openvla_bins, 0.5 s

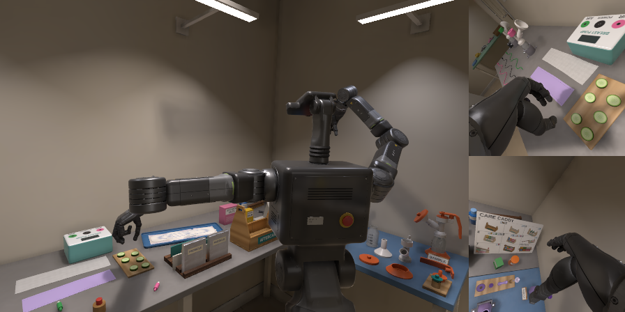R 511 -122 1347, -3 99 12, -12 -13 98, 96, tips 15 -12 123, 21 106 124, 4 106 125, -13 107 122, -28 104 102. L -405 317 970, 0 99 13, 93 -5 36, 29, tips 15 -25 124, 24 -69 125, 6 -68 125, -10 -40 66, -21 -40 59. Base. Camera 597, 3 -99 -13

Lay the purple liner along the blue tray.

128 128 128 128 128 128 255 128 128 128 128 128 128 128 128 128 128 128 128 128 128 128 68 186 121 128 68 125 77 128 128 128 128 128 128 128 128 128 128 128 128 128 128 128 128 128 128
